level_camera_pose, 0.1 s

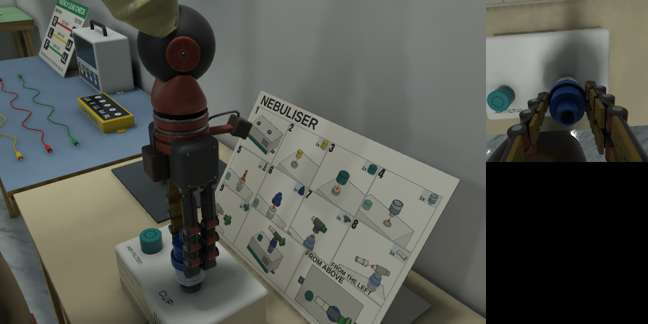R -70 387 448, 0 100 0, 57 0 -82, 48. Camera 550, 1 49 87, 100 -1 0
R482597362500600500557500418048

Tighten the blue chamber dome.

R482597362500600500555500417039
